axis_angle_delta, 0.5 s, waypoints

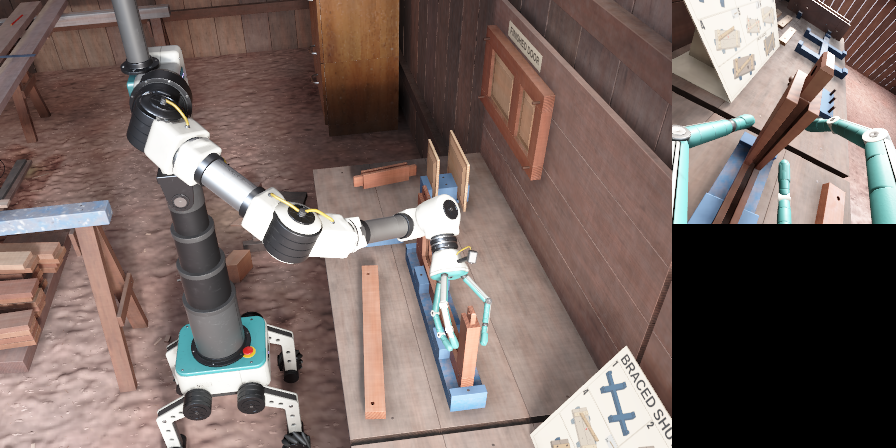R 621 -561 929, 0 -82 -58, -100 1 -1, 66, tips 0 -48 199, 30 18 199, -30 18 199. Base. Camera 319 -1431 1972, 5 78 -62, 99 -10 -5

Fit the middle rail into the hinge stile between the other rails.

position: -0.4 5.6 3.4; rotation: 0.84 -0.07 0.53 3.8; gripper: 6.3; thumb: 0.0 0.6 0.0; index: 0.0 0.0 0.0; middle: -0.1 0.0 0.0
base: 0.0 0.0 0.0
